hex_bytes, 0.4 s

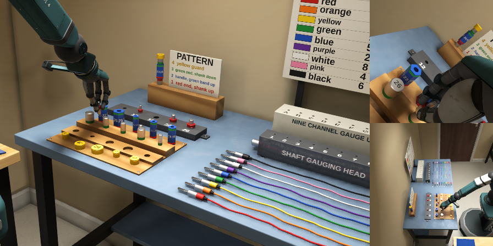R -227 418 1114, 4 100 8, 37 -9 93, 2, tips 15 38 124, 24 55 126, 6 56 125. Base. Camera 505, 2 38 92, 100 -5 0

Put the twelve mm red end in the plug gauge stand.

87FC698737EC8177D0FFF800800800800800800800800800800800800
